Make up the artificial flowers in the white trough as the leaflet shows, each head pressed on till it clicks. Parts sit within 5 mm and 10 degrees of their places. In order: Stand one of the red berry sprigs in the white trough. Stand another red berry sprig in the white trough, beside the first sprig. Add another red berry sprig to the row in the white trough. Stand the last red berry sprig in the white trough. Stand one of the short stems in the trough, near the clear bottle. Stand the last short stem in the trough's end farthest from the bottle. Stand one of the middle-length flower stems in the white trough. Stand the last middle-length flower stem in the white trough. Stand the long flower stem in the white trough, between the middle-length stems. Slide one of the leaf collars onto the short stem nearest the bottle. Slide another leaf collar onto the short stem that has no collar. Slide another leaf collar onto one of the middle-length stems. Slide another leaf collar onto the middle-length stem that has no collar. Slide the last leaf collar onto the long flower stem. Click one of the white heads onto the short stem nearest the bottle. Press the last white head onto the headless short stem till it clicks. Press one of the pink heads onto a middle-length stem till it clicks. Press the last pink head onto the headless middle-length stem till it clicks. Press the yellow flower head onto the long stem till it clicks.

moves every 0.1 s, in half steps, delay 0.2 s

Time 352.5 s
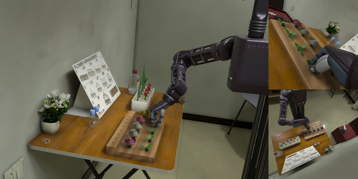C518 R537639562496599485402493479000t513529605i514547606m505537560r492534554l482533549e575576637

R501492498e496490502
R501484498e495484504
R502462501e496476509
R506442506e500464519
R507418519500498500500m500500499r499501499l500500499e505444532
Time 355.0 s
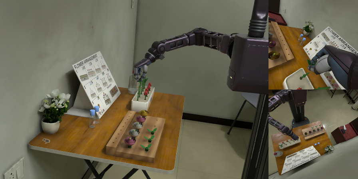C518 R517604623497599484404493472000t513529604i514547606m505537558r491535552l482533547e600547661

hold
R503500502
R506504506
R509508508
R509510508
R507510507
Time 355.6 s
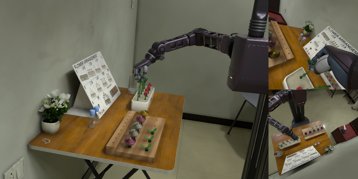C518 R517604624497599484404493472000t513529604i514547606m505537558r491535552l482533547e601547662

R504512505
R502514501
R501518498
R499524497500498500500
R499530497
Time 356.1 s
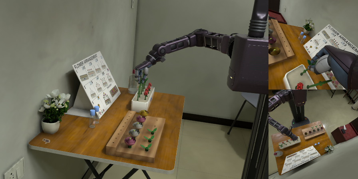C518 R518607626497599484404493472000t513529604i514547606m505537558r491535552l482533547e602548662

R499534497e492508497
R501534498e492502497
R500530500e491506496
R498524499
R498522499
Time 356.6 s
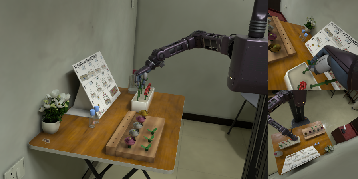C518 R518615626497599484405493471000t513529604i514547606m505537558r491535552l482533547e600550661

R498516499
hold
hold
R500500500
hold
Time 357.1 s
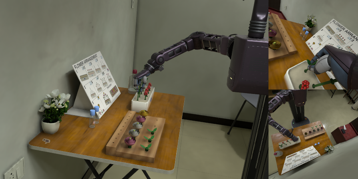C518 R518619626497599484405493471000t513529604i514547606m505537558r491535552l482533547e599552660

hold
hold
hold
Rt501502499i500498499
Rt500501500i500499500
Rt500498500i500502500
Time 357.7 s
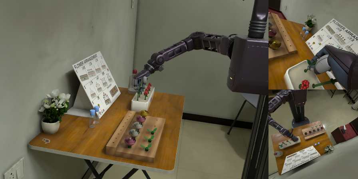C518 R518620626497599484405493471000t513529604i514547606m505537558r491535552l482533547e599552660

Rt500496500i500504500
Rt499492500i499509499m500500501r500500501l500500501
Ri499509499m500500502r500500502
Rt500498500i499505500
Rt500501500m500500502r500500502l501500501
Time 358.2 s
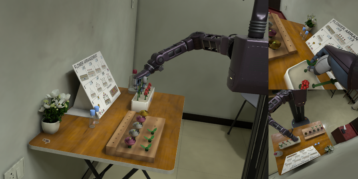C518 R518620626497599484405493471006t513525604i514551606m505537558r491535552l482533547e599552660

Ri500499500m500500502l501500501
Rl501500501
Rm500500502r500499501l500500501
Rl500500501
hold
R502498497t500499500i500501500
R502492497
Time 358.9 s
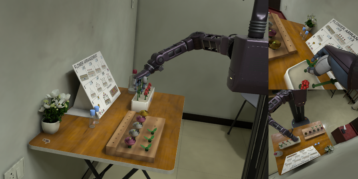C518 R518620626497599484405493471010t513523605i513556605m505537562r491534555l482533549e599552660

R502482497
R501462498
R501442496
R503424488
R506418473
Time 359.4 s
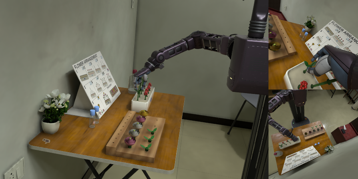C518 R518615626497599484405493471011t513522605i513556605m505537562r491534555l482533550e599551661

R511424447500502500500
R513434422
R516452398501502498500e478472490
R519472386501502498500
R523494381
